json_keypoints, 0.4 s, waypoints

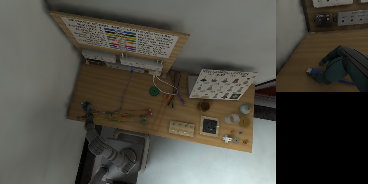R 393 422 23, 26 72 -64, 94 -33 0, 13, tips 13 21 104, 13 58 105, 5 37 62. Base. Camera 321 -19 1356, 19 2 -98, 18 -98 1
{"arm": {"points": [362.6, 335.5, 100.8, 377.4, 427.5, 23.4, 409.0, 416.4, 23.5], "thumb": [13.1, 21.1, 104.3], "index": [12.8, 57.6, 105.4], "middle": [5.3, 36.7, 62.2]}, "base": [0.0, 0.0, 0.000]}

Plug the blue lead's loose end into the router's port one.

{"arm": {"points": [362.7, 338.5, 89.2, 377.8, 430.5, 11.8, 409.2, 419.4, 11.9], "thumb": [12.7, 20.4, 104.3], "index": [12.6, 57.7, 105.3], "middle": [5.2, 36.9, 62.2]}, "base": [0.2, 0.1, 0.000]}
